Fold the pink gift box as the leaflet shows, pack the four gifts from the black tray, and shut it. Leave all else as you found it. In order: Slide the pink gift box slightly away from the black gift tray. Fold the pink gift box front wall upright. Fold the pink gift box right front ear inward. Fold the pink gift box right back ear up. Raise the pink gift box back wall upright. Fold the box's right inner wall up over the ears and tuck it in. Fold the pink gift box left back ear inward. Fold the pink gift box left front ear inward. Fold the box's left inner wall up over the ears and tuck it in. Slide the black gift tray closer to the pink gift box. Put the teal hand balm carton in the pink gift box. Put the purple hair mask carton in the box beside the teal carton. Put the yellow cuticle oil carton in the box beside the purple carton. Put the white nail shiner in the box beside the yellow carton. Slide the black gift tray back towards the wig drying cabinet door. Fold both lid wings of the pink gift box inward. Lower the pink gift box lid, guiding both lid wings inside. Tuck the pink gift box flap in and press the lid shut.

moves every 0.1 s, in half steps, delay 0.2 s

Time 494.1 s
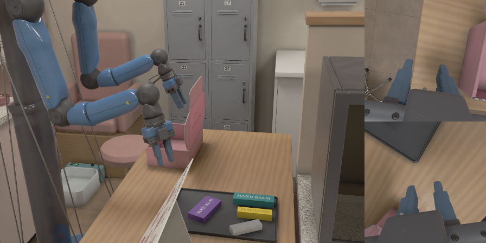C522 R478657551519597485411511456028e390619580 L492652676540591490475500403040e392620689

R509512448511536507500
R509512448511534507500
R511512447512534508500
R511510447512536508500
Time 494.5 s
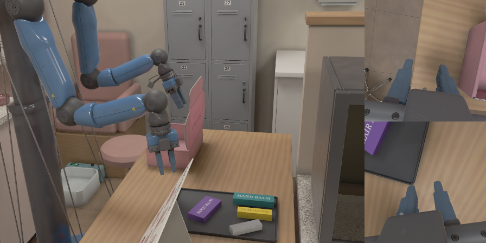C522 R479659540511599489402509482028e399616574 L492652676540591490475500403040e392620689

R509510448511536507500
R509512448511534507500
R509512451509532505500
R506506469505520503500
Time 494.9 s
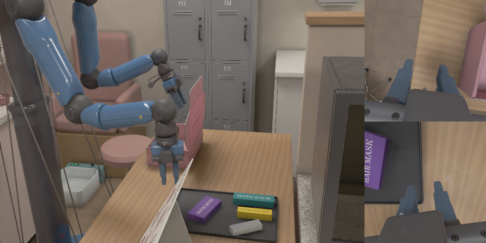C522 R482662528503600497401503510028e408612566 L492652676540591490475500403040e392620689

hold
hold
hold
hold
